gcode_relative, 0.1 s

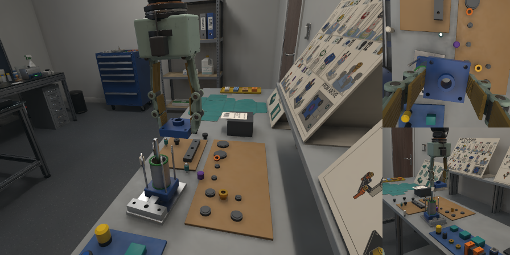R 708 147 1032, 2 0 -100, 91 -42 2, 75. Camera 707 -368 1248, 6 91 -42, 99 -9 -5

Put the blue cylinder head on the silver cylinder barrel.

G91 G1 X-18.2 Y-0.5 Z-1.9 A0.2 B-0.2 C-0.4 S65.9
